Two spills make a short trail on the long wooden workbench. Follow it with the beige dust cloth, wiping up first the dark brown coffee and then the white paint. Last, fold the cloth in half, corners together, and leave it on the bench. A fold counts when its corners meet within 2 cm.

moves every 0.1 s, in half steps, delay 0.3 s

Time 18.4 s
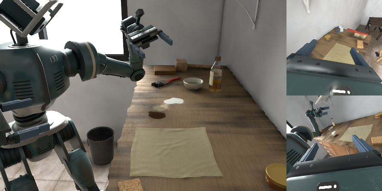C523 R430571392574506567565524427110e340621372 L513548469551529419414528456110e488595553

hold
L506506498502496503500
L517516496503490508500
L532530494504484514500
L545542492506478520500
L549550492506474524500
L547554491506472524500
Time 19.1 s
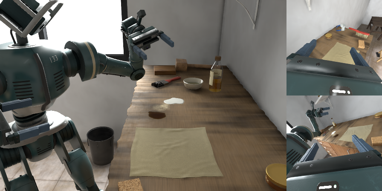C523 R430571392574506567565524427110e340621372 L515550468554532422416525453110e488594553

L539552494508472523500
L530550495508472523500
L524550496508472526500
L523552495508472526500
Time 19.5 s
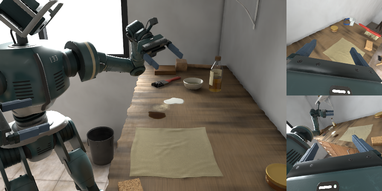C523 R430571392574506567565524427110e340621372 L525560466560546435423514438110e488589555

L519556492508472526500
L514558493508474523486
L508554495508474523500
L504546495506472524475
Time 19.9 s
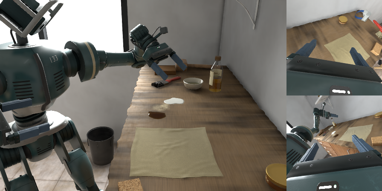C523 R430571392574506567564524427110e340621372 L530571465562561450435505424110e491579556

L501538494506472524500
L498538494506472524480
L496538493508472526500
L493540493508474526482
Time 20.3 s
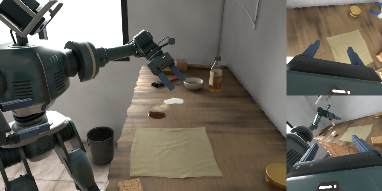C523 R430571392574506567564524427110e340621372 L532582464559574466451499413085e494565555

L493540493506474524500
L493540493506472524482e515452457
L492536495508472526500
L492534495508474526489
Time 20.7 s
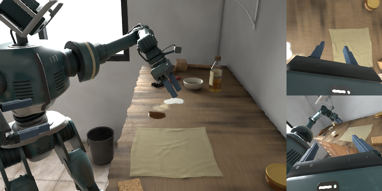C523 R430571392574506567564524427110e340621372 L531590463549585482470497405056e497547548

L492540495506478520500
L494554494505482516500
L497566495502488511500
L498574497
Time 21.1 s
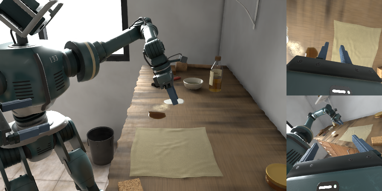C523 R430571392574506567564524427110e340621372 L530598462535593495491499400036e500538539

L499568498
L499552498
L499530498
hold
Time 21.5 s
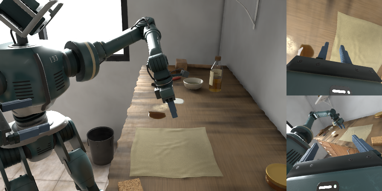C523 R430571392574506567564524427110e340621372 L529612461530595499498500400036e503537533

hold
L501500497
L498504487
L496510472e510494467
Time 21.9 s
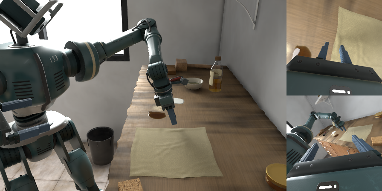C523 R430571392574506567565524427110e340621372 L529617461530595499498500400036e504539531

L495512463500502500500e512492456
L496510464e510492457
L497506478e505494475
L499502491e502500492
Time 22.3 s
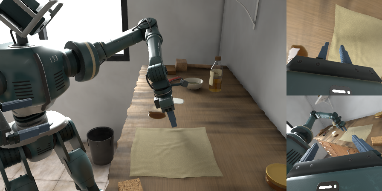C523 R430571392574506567565524427110e340621372 L528619457530595499498500400036e505538527

hold
hold
hold
L501504502
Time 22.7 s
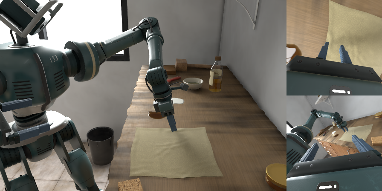C523 R430571392574506567565524427110e340621372 L528620453530595499497500400036e507537521

L501510502
L501512502
L500512500
L500510500
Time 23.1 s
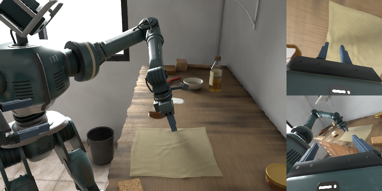C523 R430571392574506567565524427110e340621372 L528620453530595499497500400036e507537522

L500510500
L500510500
L500512500
L500512500
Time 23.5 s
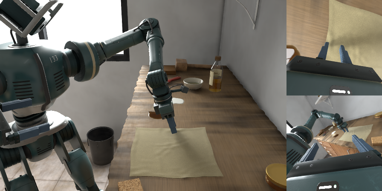C523 R430571392574506567565524427110e340621372 L528623453530595499497500400036e507538521

L500512500
L500500500
hold
hold
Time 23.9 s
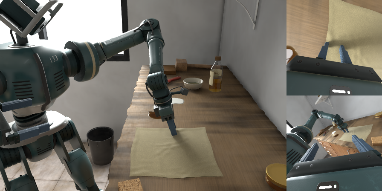C523 R430570392574506567565524427110e340621372 L528625453531595499497500400036e508538520

hold
hold
hold
hold
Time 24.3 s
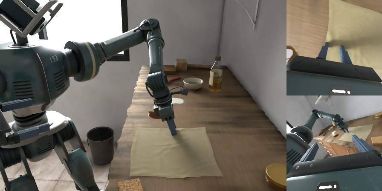C523 R430571392574506567565524427110e340621372 L528624453530595499497500400036e508538520

L500502500
L500504500
L500506500
L500508500500498500490
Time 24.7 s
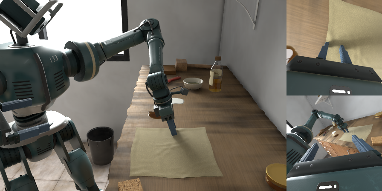C523 R430571392574506567565524427110e340621372 L528625453530595499497500400036e508538520

hold
L500508500500500500500
hold
L501508502500500500490
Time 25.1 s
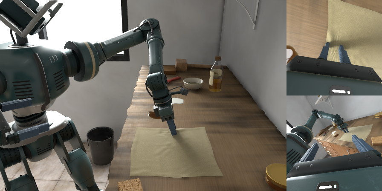C523 R430570392574506567565524427110e340621372 L528625453531595499498500400027e508538520

L501506502500500500490
hold
L500508500
L500508500499500503492
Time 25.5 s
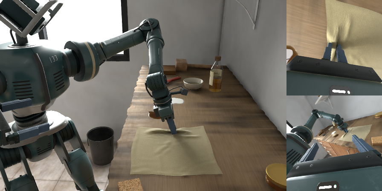C523 R430571392574506567565524427110e340621372 L528625453531595500497500400016e508538519

hold
hold
hold
L500508500500500500495
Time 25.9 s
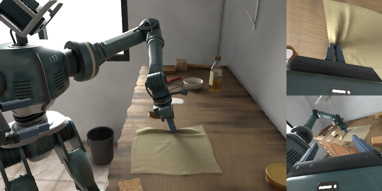C523 R430570392574506567565524427110e340621372 L528625453531595499497500400007e508538520

hold
hold
L499508503
hold
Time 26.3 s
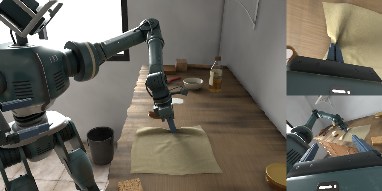C523 R430570392574506567565524427110e340621372 L528625453531595499497500400002e508538520

hold
hold
hold
L499506513
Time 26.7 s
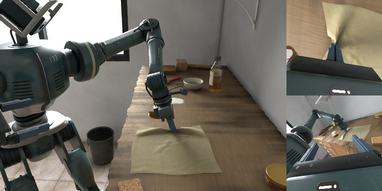C523 R430571392574506567565524427110e340621372 L528625453531595499497500400002e508538520

L496506524
L495506539
L492506550
L490506554
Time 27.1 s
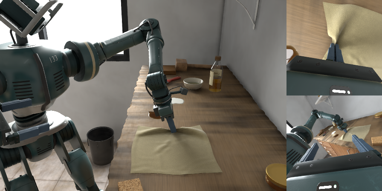C523 R430571392574506567565524427110e340621372 L528625454531595499497500400002e507538521

L490506554
L491506556503498501500
L491506556
L488504555
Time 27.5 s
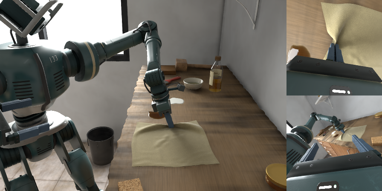C523 R430570392574506567565524427110e340621372 L526625464531595498497499400002e505541531

L488504555
L491504556
L492504553e451634561
L491504552e444634546
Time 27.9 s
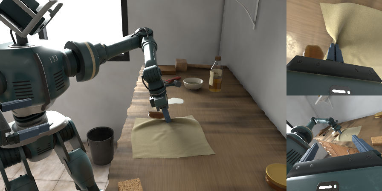C523 R430571392574506567565524427110e340621372 L524625474531595499497500400002e500550545

L493504555e439612535
L500504555
L510504556
L519504552
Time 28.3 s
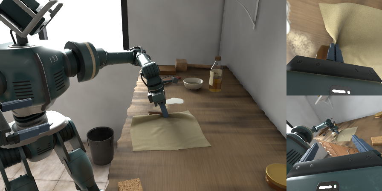C523 R430570392574506567565524427110e340621372 L523625485531595498497499400002e490576558

L528504546
L531504544
L533500543
L533492543
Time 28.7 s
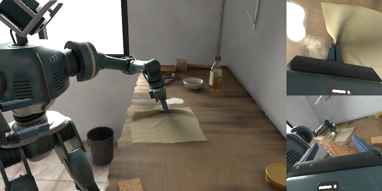C523 R430571392574506567565524427110e340621372 L525625495530595499497500400002e479590562

L531484540
L526474536
L520468535
L520468537
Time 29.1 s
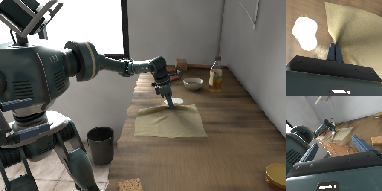C523 R430571392574506567565524427110e340621372 L532624504530595499497500400002e475594563

L516472540
L513480546
L510488551e480504510
L507494555e475496516
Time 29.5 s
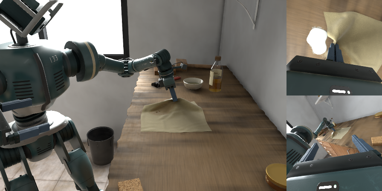C523 R430570392574506567565524427110e340621372 L536618511530595499497500400002e474594564

L504498554e472494519
L504498554e471500514
L504500554e473506510
L506502556502498499500
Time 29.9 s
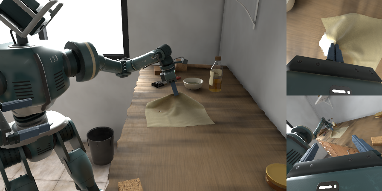C523 R430570392574506567565524427110e340622372 L538615522530595499497500400002e470595566

L504506554
L505512547
L504520538
L504526531
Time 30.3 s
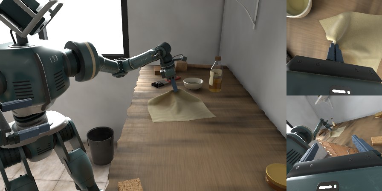C523 R430571392574506567565524427110e340621372 L539616534530595499498500400002e465596568

L504530528
L505532526
L505532526
L504520524
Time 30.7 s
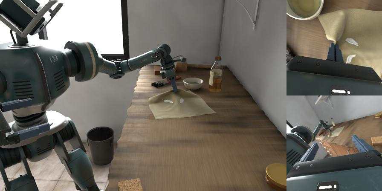C523 R430571392574506567565524427110e340621372 L540620542531595499498500400002e460598569

L500506519
L499484510
L499464498
L499442484
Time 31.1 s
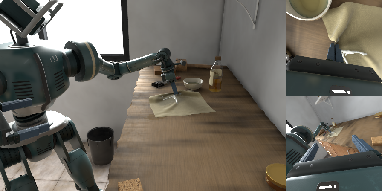C523 R430570392574506567565524427110e340621372 L541625546531595499498500400002e458599569

L497430478
L498424475
L498424475
L497424473e536464500
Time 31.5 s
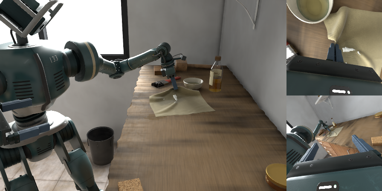C523 R430571392574506567565524427110e340621372 L540616545531595500498500400002e460598569

L496430476e528456506
L495460496e509472506
L494494520
L494526535
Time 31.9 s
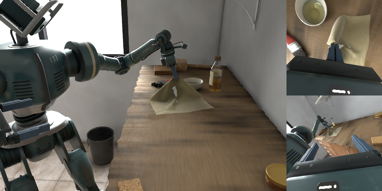C523 R430571392574506567565524427110e340621372 L540600540531595500498500400002e467592569

L496544538
L499550534
L500548529
L499548524
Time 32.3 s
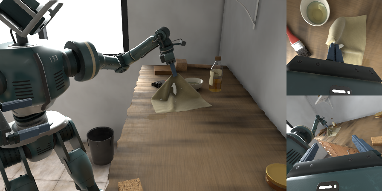C523 R430571392574506567565524427110e340621372 L538600544530595499498500400002e466589570

L499548524
L498548523
L500546522e481524496
L500546522
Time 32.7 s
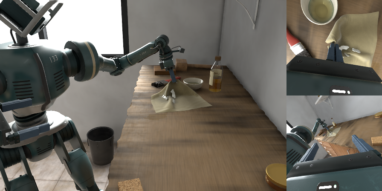C523 R430571392574506567565524427110e340621372 L538611550530595500498500400002e460594571

L500544519
L501536516
L500526512
hold
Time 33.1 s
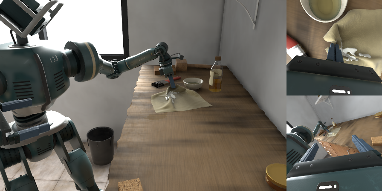C523 R430571392574506567565524427110e340622372 L538621555530595499498500400002e455598570

L499504503
hold
hold
hold
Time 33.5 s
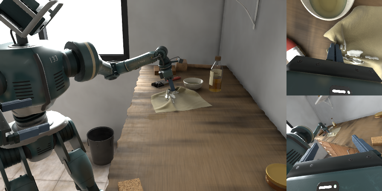C523 R430570392574506567565524427110e340622372 L538625557531595499498500400002e453600570

L500502500
hold
hold
hold
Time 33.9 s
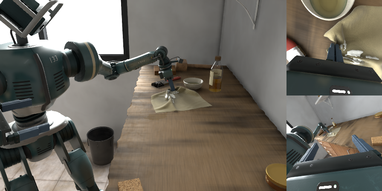C523 R430571392574506567565524427110e340622372 L538625557531595499498500400002e453600570

hold
hold
hold
hold
